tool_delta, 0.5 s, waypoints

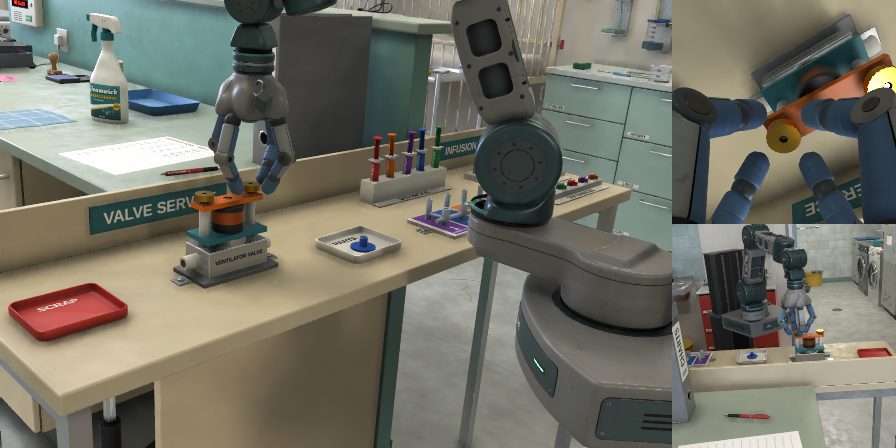R -109 303 1059, 0 100 0, -86 0 51, 44, tips 0 -31 157, 31 0 157, 0 31 157, -31 0 157. Base. Camera 439, 2 33 94, 100 -6 0

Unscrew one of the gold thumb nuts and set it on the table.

R501500500501501637501t500500500i500500500m500500500r500500500 B500500500
